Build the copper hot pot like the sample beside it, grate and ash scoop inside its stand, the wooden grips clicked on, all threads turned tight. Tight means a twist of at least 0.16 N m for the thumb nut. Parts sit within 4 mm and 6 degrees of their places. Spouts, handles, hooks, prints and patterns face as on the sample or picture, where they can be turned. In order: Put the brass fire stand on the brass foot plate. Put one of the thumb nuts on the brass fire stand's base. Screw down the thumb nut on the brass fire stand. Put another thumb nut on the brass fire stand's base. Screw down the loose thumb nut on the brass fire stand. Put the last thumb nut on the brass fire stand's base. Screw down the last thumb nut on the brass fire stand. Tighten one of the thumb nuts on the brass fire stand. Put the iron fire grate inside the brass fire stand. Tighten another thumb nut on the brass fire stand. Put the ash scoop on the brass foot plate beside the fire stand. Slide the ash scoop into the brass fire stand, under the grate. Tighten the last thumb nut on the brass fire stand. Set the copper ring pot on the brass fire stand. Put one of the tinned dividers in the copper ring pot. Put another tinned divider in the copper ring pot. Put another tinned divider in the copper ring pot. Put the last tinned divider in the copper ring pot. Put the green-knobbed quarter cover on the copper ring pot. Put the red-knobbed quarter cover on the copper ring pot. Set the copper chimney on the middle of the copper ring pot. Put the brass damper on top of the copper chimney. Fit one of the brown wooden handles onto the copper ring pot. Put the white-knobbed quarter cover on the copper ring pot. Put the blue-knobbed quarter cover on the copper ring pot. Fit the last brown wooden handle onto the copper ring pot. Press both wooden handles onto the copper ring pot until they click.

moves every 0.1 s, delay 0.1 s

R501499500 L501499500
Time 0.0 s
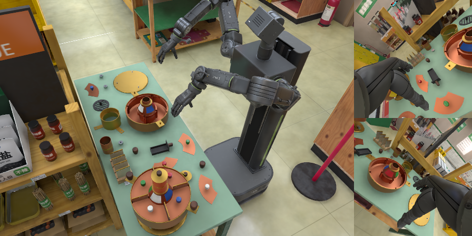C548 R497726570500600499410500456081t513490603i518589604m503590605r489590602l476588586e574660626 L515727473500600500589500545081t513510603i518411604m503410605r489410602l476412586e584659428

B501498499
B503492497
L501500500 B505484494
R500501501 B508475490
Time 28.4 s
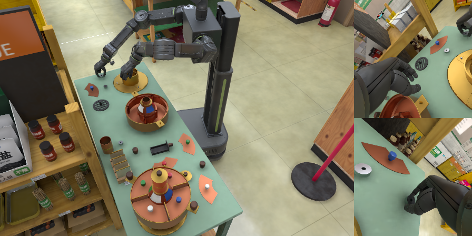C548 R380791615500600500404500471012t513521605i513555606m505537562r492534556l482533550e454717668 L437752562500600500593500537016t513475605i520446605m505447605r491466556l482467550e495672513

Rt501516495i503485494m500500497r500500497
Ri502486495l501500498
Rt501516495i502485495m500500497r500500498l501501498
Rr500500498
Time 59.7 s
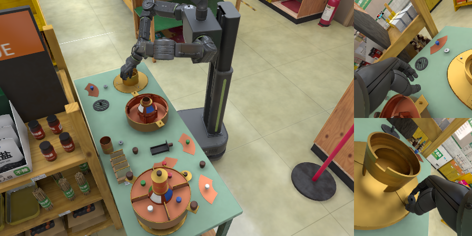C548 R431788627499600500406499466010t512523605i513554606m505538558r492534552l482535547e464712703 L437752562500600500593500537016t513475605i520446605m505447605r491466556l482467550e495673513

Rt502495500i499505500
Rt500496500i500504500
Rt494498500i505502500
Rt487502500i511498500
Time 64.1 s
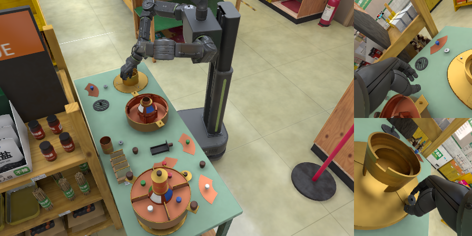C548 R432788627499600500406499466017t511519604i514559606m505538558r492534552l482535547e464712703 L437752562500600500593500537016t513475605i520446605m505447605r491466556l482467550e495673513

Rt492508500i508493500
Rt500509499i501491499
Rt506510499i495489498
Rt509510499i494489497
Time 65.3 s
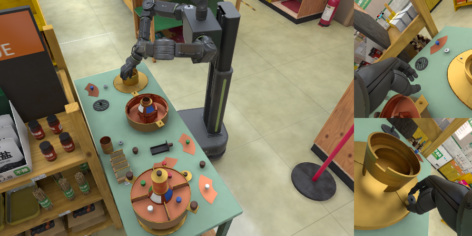C548 R431788627499600500406499466010t508523605i516554606m505538558r492534552l482535547e464712703 L437752562500600500593500537016t513475605i520446605m505447605r491466556l482467550e495673513

Rt507511497
Rt503499500i499502500
Rt502496500i499505500
Rt500496500
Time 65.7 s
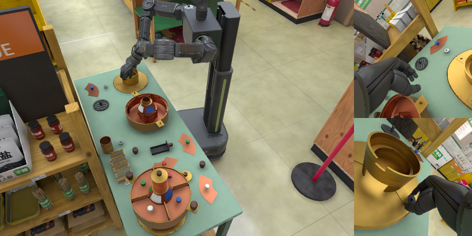C548 R431788627499600500406499466011t513523605i513555606m505538558r492534552l482535547e465712703 L437752562500600500593500537016t513475605i520446605m505447605r491466556l482467550e495673513

Rt495497499i504502499
Rt489501500i510498500
Rt486505500i513495500
Rt489507500i510493500
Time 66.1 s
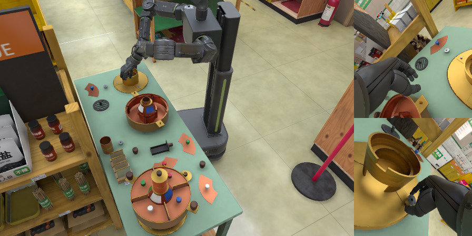C548 R432788627499600500406499466016t506520605i520557606m505538558r492534552l482535547e464712703 L437752562500600500593500537016t513475605i520446605m505447605r491466556l482467550e495673513

Rt496508499i503493499
Rt504510499i497491498
Rt508511499i494489497
Rt509507500i495492498
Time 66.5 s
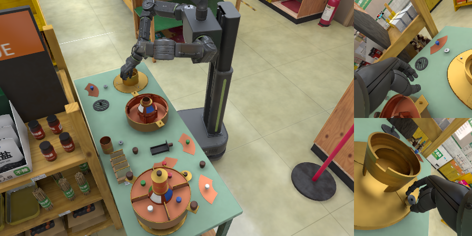C548 R432788627499600500406499466004t499527604i525549605m505538558r492534552l482535547e464712703 L437752562500600500593500537016t513475605i520446605m505447605r491466556l482467550e495673513

Ri496493498
Rt509506499i495494498
Rt510507498i495494497
Rt510507498i494493497
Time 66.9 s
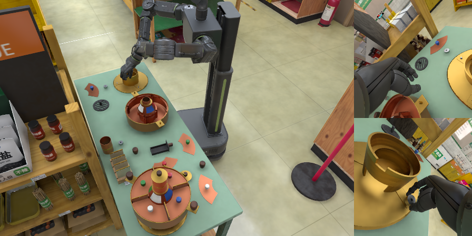C548 R432788627499600500406499466004t502527605i523550606m505538558r492534552l482535547e464712703 L437752562500600500593500537016t513475605i520446605m505447605r491466556l482467550e495673513

Rt511508497i495492497
Rt511509497i495492497
Ri496491497
Rt508511497
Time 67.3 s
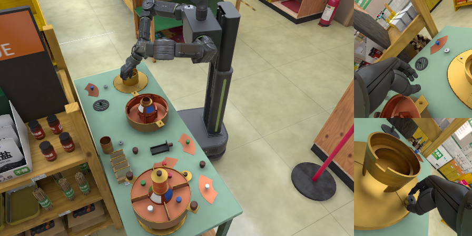C548 R431788627499600500406499466010t508523604i517553606m505538558r492534552l482535547e464712703 L437752562500600500593500537016t513475605i520446605m505447605r491466556l482467550e495673513

Rt504500500i498500500
Rt503497500i499503500
Rt502496500i499504500
Rt498497500i502503500
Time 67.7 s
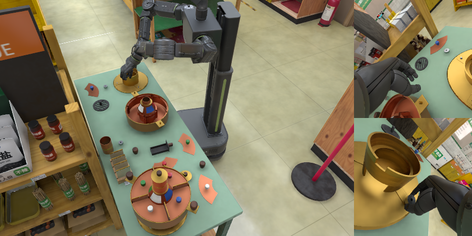C548 R432788627499600500406499466014t514521605i513557606m505538558r492534552l482535547e464712703 L437752562500600500593500537016t513475605i520446605m505447605r491466556l482467550e495673513

Rt491500500i508500500
Rt486504500i512496500
Rt486507499i512494499
Rt493507499i506493499
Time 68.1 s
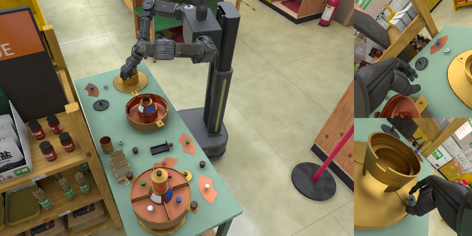C548 R432788627499600500406499466015t506520605i521557606m505538558r492534552l482535547e464712703 L437752562500600500593500537016t513475605i520446605m505447605r491466556l482467550e495673513

Rt501509500i499492499
Rt507510499i494489498
Rt508510499i494490497
Rt509506500i495493498
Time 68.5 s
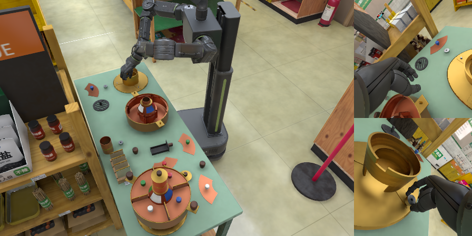C548 R432788627499600500406499466003t500528604i525549605m505538558r492534552l482535547e464712703 L437752562500600500593500537016t513475605i520446605m505447605r491466556l482467550e495673513

Rt509506499
Rt510506498i495493497
R501500500t511507498i495493497
Rt511508498i494493497
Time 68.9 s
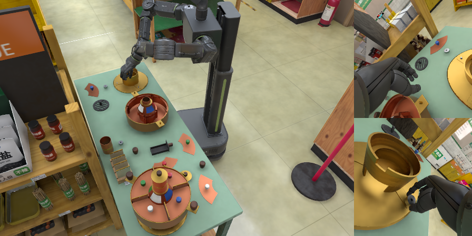C548 R432788627499600500406499466006t502526604i522551606m505538558r492534552l482535547e464712703 L437752562500600500593500537016t513475605i520446605m505447605r491466556l482467550e495673513

Rt511509498i494492497
Rt510510497i495491497
Rt509511497
Rt509511497
